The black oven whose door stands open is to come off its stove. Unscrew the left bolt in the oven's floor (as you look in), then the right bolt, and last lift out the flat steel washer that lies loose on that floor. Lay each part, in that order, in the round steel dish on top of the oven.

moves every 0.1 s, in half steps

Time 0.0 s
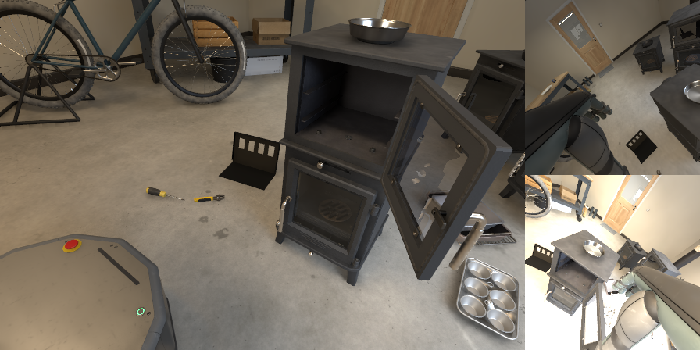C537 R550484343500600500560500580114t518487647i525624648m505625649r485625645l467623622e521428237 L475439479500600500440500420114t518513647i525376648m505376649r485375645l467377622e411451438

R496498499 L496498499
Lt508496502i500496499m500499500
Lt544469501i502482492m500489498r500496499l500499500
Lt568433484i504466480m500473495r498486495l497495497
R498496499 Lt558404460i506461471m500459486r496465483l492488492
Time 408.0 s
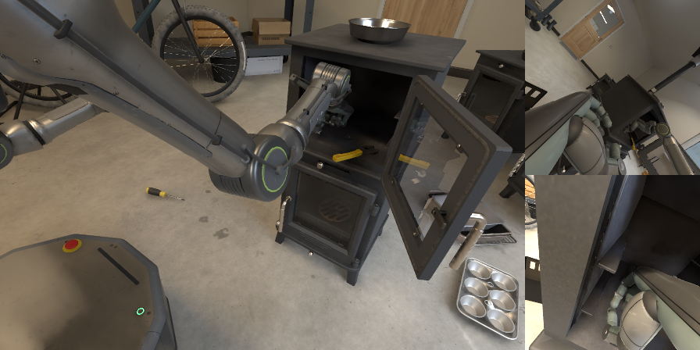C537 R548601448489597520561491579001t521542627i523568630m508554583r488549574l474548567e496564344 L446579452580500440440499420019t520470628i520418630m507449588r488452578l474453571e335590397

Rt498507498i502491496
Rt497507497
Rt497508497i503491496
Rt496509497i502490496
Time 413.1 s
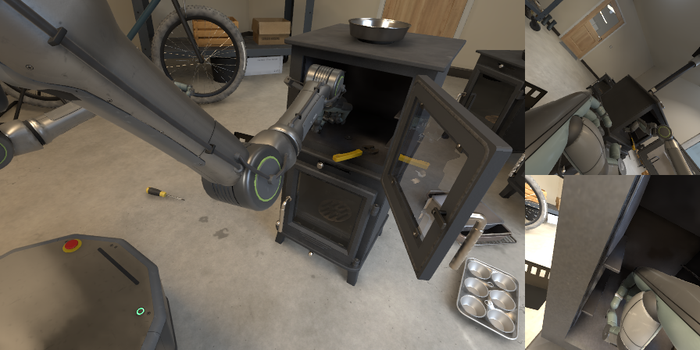C537 R548600448496597524561483578001t521541628i522567631m508554575r488551567l474549561e493567342 L446579452580500440440499420019t520470628i520418630m507449588r488452578l474453571e335590397

R500486500
R500474500
R498464499
R496462499
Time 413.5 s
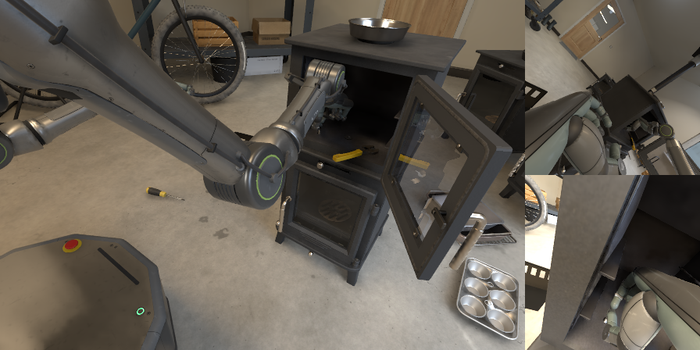C537 R548596448496597524561483578001t521541628i522567631m508554575r488551567l474549561e494567342 L446579452580500440440499420019t520470628i520418630m507449588r488452578l474453571e335590397

R493464491
R489470479502500501500
R480478458
R471486440
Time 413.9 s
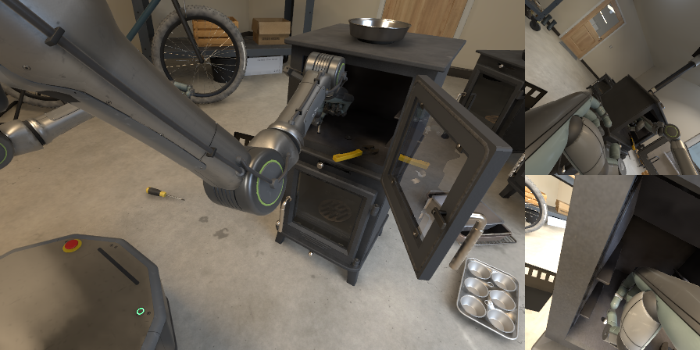C537 R546592444496597524561483577001t521541628i522567631m508554575r488551567l474549561e494568340 L446579452580500440440499420019t520470628i520418630m507449588r488452578l474453571e335590397

R465488429500500500500
R463488422499500497500
R465482418500500494500
R465472412500500489500
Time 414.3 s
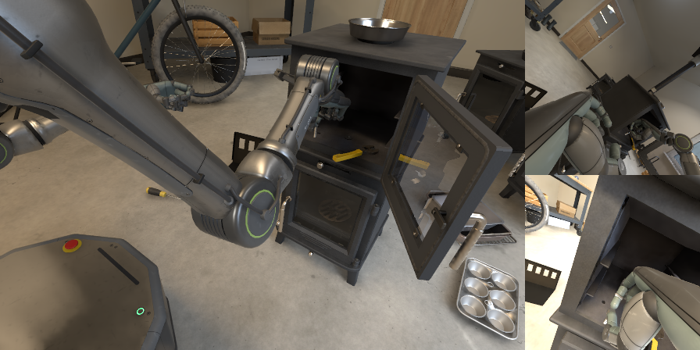C537 R541590432499597525561481577001t521541628i522567631m508554575r488551567l474549561e491573329 L446579452580500440440499420019t520470628i520418630m507449588r488452578l474453571e335590397

R468456404500502478500
R469438401501502470500
R475414409499502468500
R483394425498500467500
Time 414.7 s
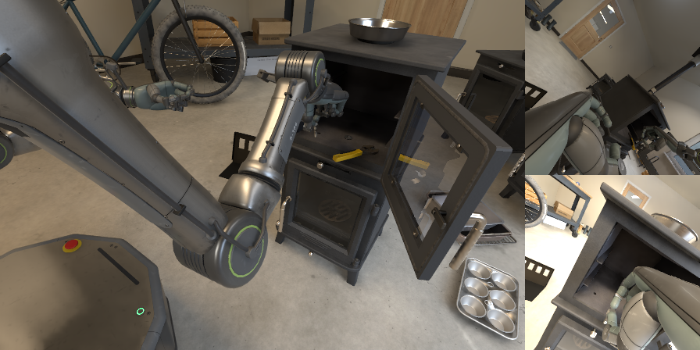C537 R537580417513596525558472576001t521541628i522567631m508554575r488551567l474549561e486579317 L446579452580500440440499420019t520470628i520418630m507449588r488452578l474453571e335590397

R493372450495500473500
R502360471494500476500
R507352488494500481500
R508348495494498481500
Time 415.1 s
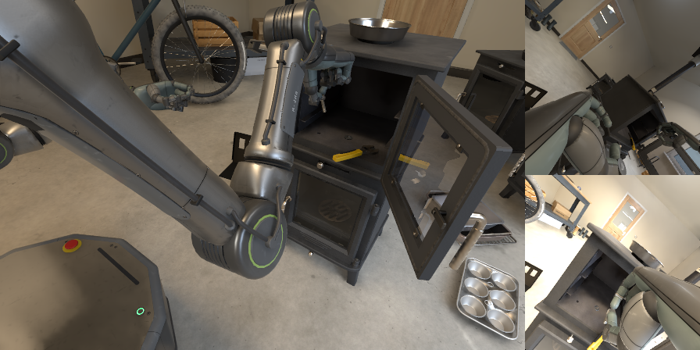C537 R538559413526594523554466577001t521541628i522567631m508554575r488551567l474549561e493575318 L446579452580500440440499420019t520470628i520418630m507449588r488452578l474453571e335590397

R508346497494498483500
R510346497494498483500
R510346497494500483500
R511348500494500483500
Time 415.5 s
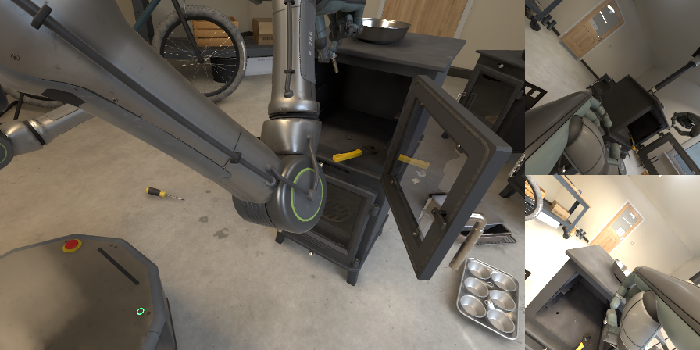C537 R540535412535591521550463578001t521541628i522567631m508554575r488551567l474549561e507563327 L446579452580500440440499420019t520470628i520418630m507449588r488452578l474453571e335590397

R517352511491500479500
R528362528485502477500
R544394553477504476500
R558428578469506475500
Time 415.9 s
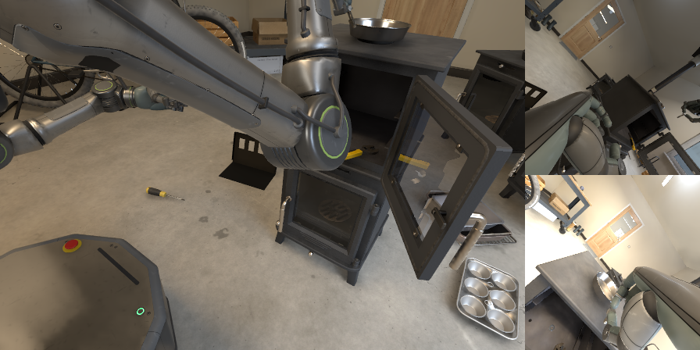C537 R546515417545588513546464581001t521541628i522567631m508554575r488551567l474549561e516548341 L446579452580500440440499420019t520470628i520418630m507449588r488452578l474453571e335590397

R568460596464508476500
R574480605461510474500
R574490609461510474500
R574496609461510472500
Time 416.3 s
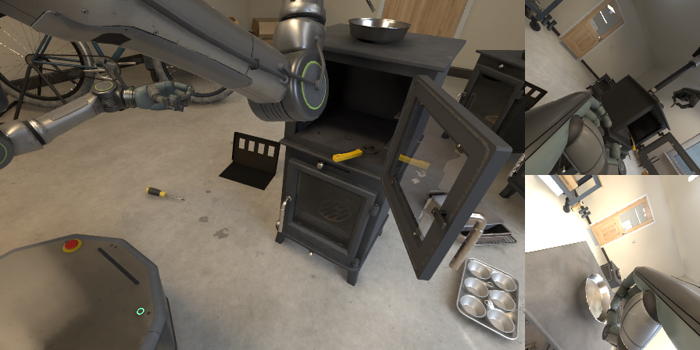C537 R558511432556583492547476585001t521541628i522567631m508554575r488551567l474549561e510538361 L446579452580500440440499420019t520470628i520418630m507449588r488452578l474453571e335590397

R574500609463508473500
R571508602465508474500
R558522584472506477500
R542536563481504482500
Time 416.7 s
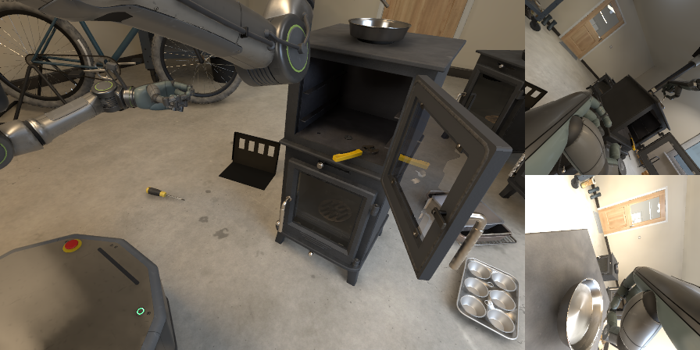C537 R570512447564572474549487586001t521541628i522567631m508554575r488551567l474549561e504528376 L446579452580500441441499420019t520470628i520418630m507449588r488452578l474453571e335590397

R527548540490500488500
R520554527
R513556516
R508554512
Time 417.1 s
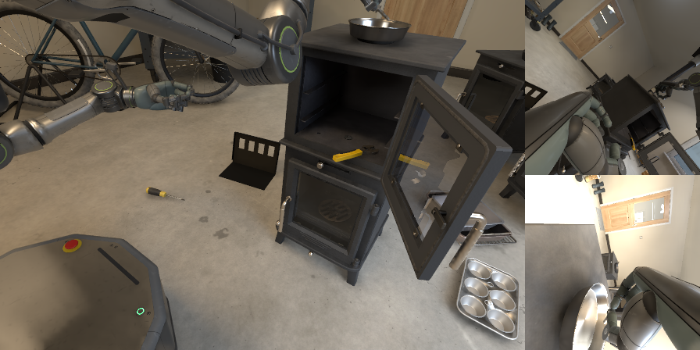C537 R573520452567569472549488587001t521541628i522567631m508554575r488551567l474549561e501529378 L446579452580500440440499420019t520470628i520418630m507449588r488452578l474453571e334590397

R504538506501500498500
hold
hold
hold
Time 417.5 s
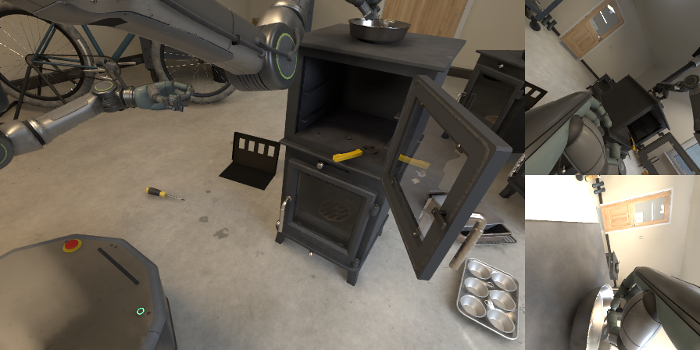C537 R574524452567569472549488586001t521541628i522567631m508554575r488551567l474549561e500531377 L446579452580500440440499420019t520470628i520418630m507449588r488452578l474453571e334590397

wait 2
R498500499
R498504499
R498506499
R498508499
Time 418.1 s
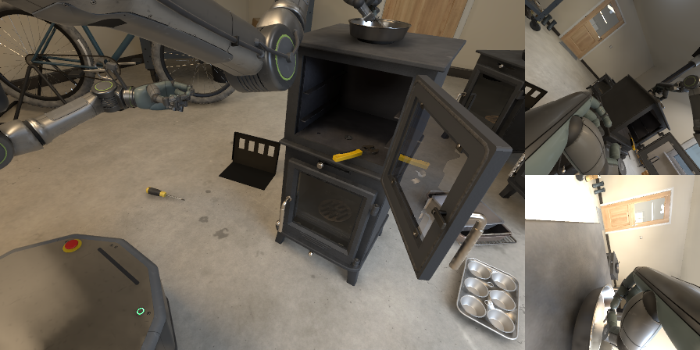C537 R573525452567569472549488586001t521541628i522567631m508554575r488551567l474549561e500532377 L446579452580500440440499420019t520470628i520418630m507449588r488452578l474453571e335590397

R498508499
R498508499
R498508499
R498508499
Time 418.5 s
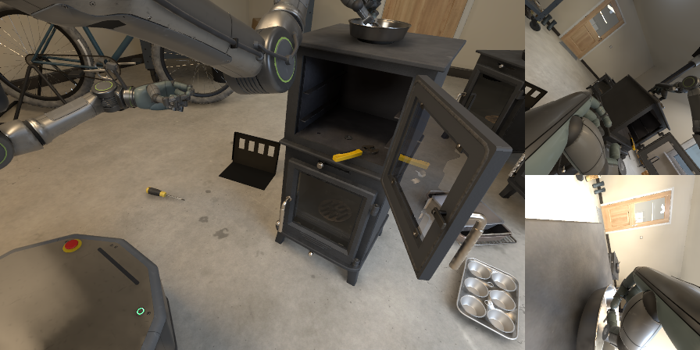C537 R573526452567569472549488586001t521541628i522567631m508554575r488551567l474549561e499533377 L446579452580500440440499420019t520470628i520418630m507449588r488452578l474453571e335590397

R498508499
R498508499
hold
hold
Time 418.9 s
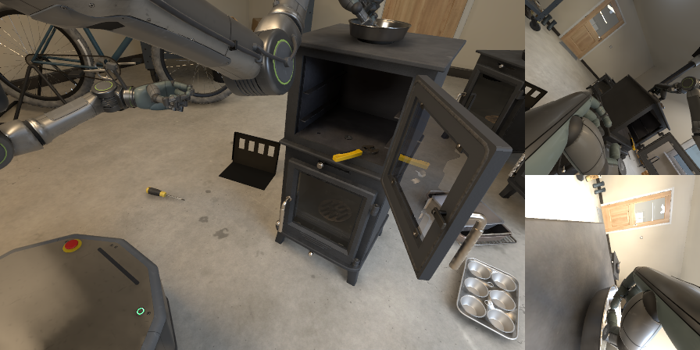C537 R573528453567569472549488586001t521541628i522567631m508554575r488551567l474549561e499534377 L446579452580500440440499420019t520470628i520418630m507449588r488452578l474453571e335590397

hold
hold
Rt501509495i502491495m500500499
Rt500503499i500497499m500500499
Rt500499500i500501500m500500501
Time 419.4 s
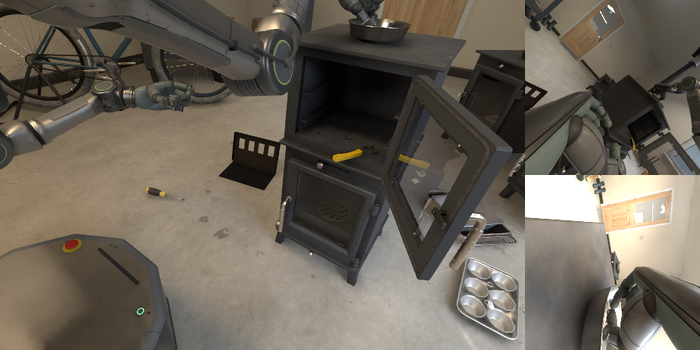C537 R573528453567569472549488586001t521541628i522567631m508554575r488551567l474549561e499534377 L446579452580500440440499420019t520470628i520418630m507449588r488452578l474453571e335590397

Rm500500501
Rt500498500i500502500
Rt500497500i499505500m500499504r500499502l500499502
Rt500494500i499507499m500498508r500499504l501497504
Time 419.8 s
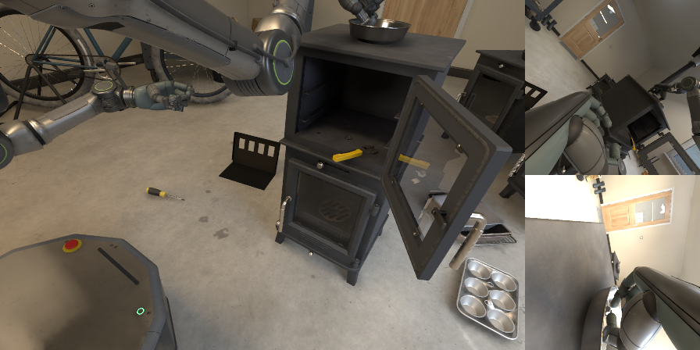C537 R573528453567569472549488586005t521538628i521570631m508553578r488550568l473549562e499534377 L446579452580500440440499420019t520470628i520418630m507449588r488452578l474453571e335590397

Rt500492500i499509499m500498509r501496506l501498506
Ri499507499m500499507r500498507l501499503
Rt500498500l501500502
Rm500500503r500501504l501500502
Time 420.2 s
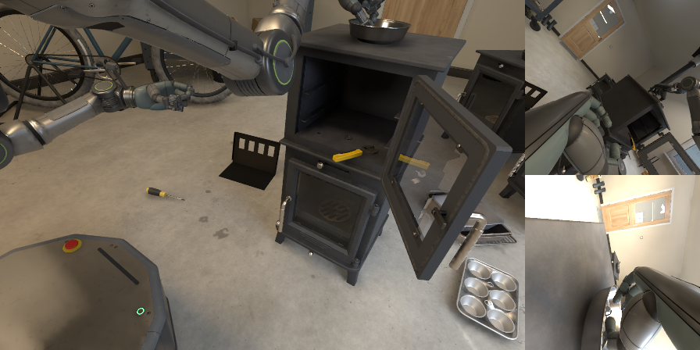C537 R573528453567569472549488586015t521532628i520579629m508551586r488548575l474547567e499534377 L446579452580500440440499420019t520470628i520418630m507449588r488452578l474453571e335590397

Rr500500503
Rl500500502
Rr500500502l500500502
Rl500500502
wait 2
R496472499t500497500i500503500
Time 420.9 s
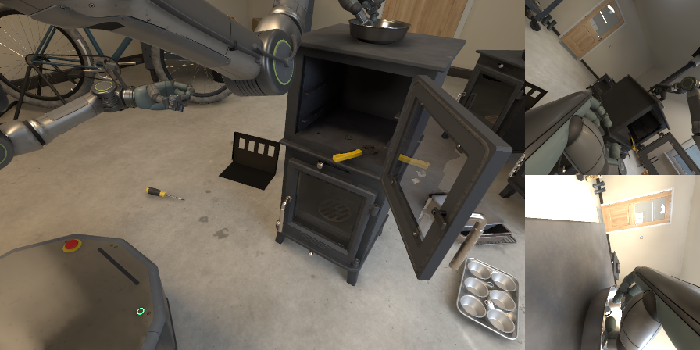C537 R573528453567569472549488586015t521533628i520579629m508551588r488548579l474547570e499534377 L446579452580500440440499420019t520470628i520418630m507449588r488452578l474453571e335590397

R493446497
R488422491502500501500
R481418482504498501500
R467432458512496507500
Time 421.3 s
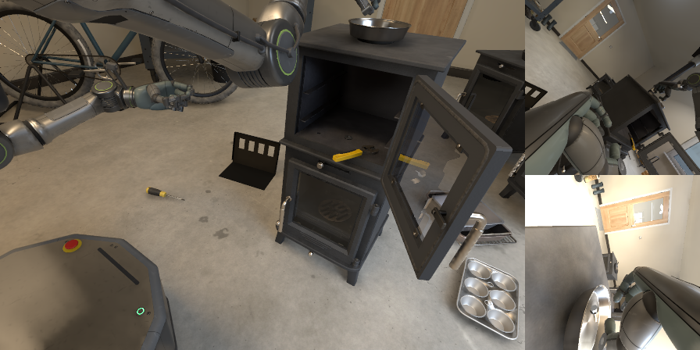C537 R572519452567569473548487587019t521530628i520582629m508551588r488548579l474547570e500530378 L446579452580500440440499420019t520470628i520418630m507449588r488452578l474453571e335590397

R452452430521494512500
R439474406528492517500
R432486393533492519500
R425494382536490522500
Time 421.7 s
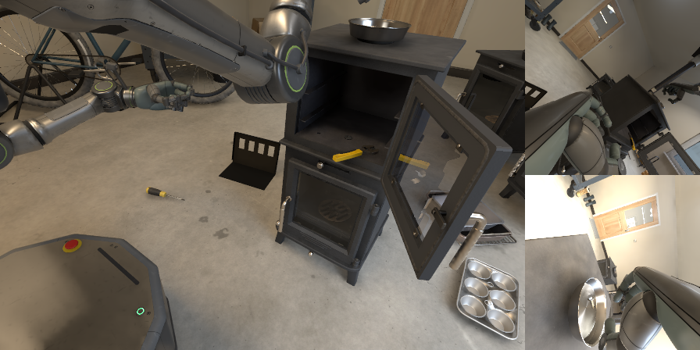C537 R563513440563576485546479586019t521530628i520582629m508551588r488548579l474547570e504536370 L446579452580500440440499420019t520470628i520418630m507449588r488452578l474453571e334590397

R421498376538490523500
R419500371539490526500
R417504370539490526500
R423520377538498525500
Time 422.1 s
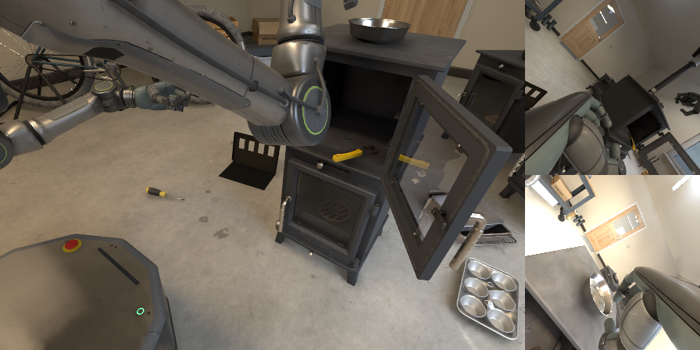C537 R551513422554584507544465583019t521530628i520582629m508551588r488548579l474547570e512546351 L446579452580500440440499420019t520470628i520418630m507449588r488452578l474453571e334590397

R432544391536510524500
R449572414532524523500
R467594440525534520500
R481606459521542519500
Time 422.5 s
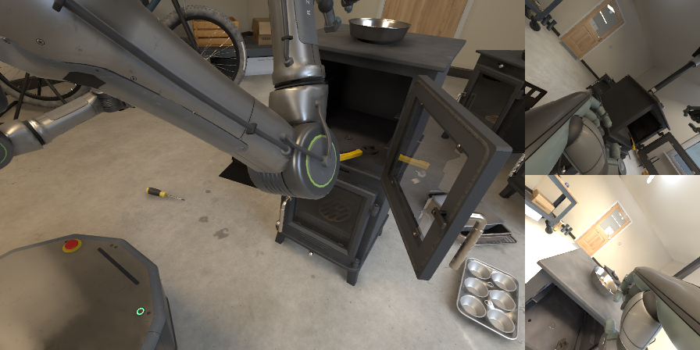C537 R541522407545587519555456571019t521530628i520582629m508551588r488548579l474547570e510557334 L446579452580500440440499420019t520470628i520418630m507449588r488452578l474453571e335590397

R488612470518544515500
R491612473516546515500
R491612473517546513500
R492610476517548513500
